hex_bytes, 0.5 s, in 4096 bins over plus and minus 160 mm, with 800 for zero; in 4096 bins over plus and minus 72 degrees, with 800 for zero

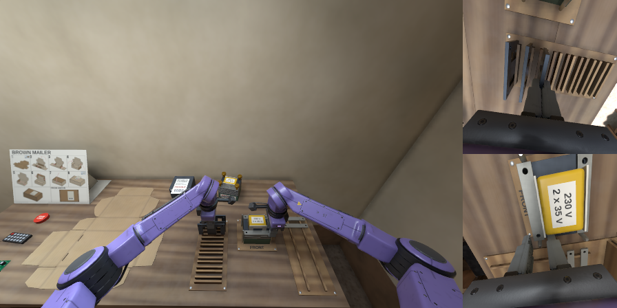R 165 626 369, 0 100 1, 0 -1 100, 27. L -85 613 387, 0 100 0, 0 0 -100, 6. Base. Camera 1564, 0 56 83, 100 0 0

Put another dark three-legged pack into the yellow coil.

8178044E280981380180A8C08F860565F99F5AEFFF800800800
